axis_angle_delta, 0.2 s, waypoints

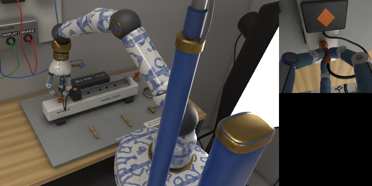R 531 235 970, -16 13 -98, -85 49 20, 9, tips 0 -10 145, 12 6 145, -12 7 145. Base. Camera -475 548 1797, 65 -46 -61, -50 -86 11

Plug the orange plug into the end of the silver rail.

position: 0.0 0.0 -0.2; rotation: 0.85 0.52 0.00 0.7; gripper: 0.0; thumb: 0.0 1.2 -0.6; index: -1.7 -0.9 -1.0; middle: 1.6 -0.9 -0.9
base: 0.0 0.0 0.0
